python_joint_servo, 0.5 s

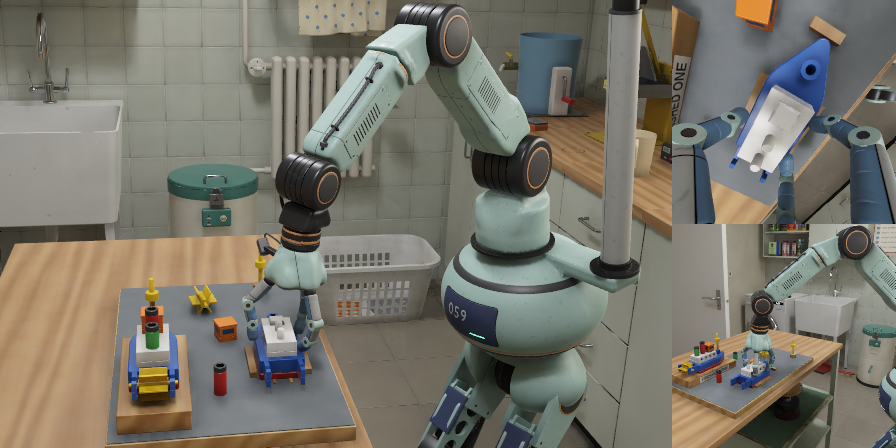R joints -11 33 90 -9 46 -137, 545 89 75, 9 -7 -99, -89 44 -11, 68, tips 0 -52 146, 31 22 145, -29 21 145. Torso joints 274. Base. Camera 1234 1145 676, -56 -76 -31, -81 58 3
arm.servo_j([-0.195, 0.568, 1.570, -0.154, 0.798, -2.383])
arm.gripper.move(0.068)
arm.move_thumb(0.000, -0.052, 0.146)
arm.move_index(0.031, 0.022, 0.145)
arm.move_middle(-0.029, 0.021, 0.145)
torso.move(0.274)
base.move(0.000, 0.000, 0.000)

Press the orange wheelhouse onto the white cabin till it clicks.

arm.servo_j([-0.159, 0.499, 1.542, -0.074, 0.879, -2.318])
arm.gripper.move(0.056)
arm.move_thumb(0.000, -0.034, 0.147)
arm.move_index(0.029, 0.017, 0.146)
arm.move_middle(-0.030, 0.018, 0.147)
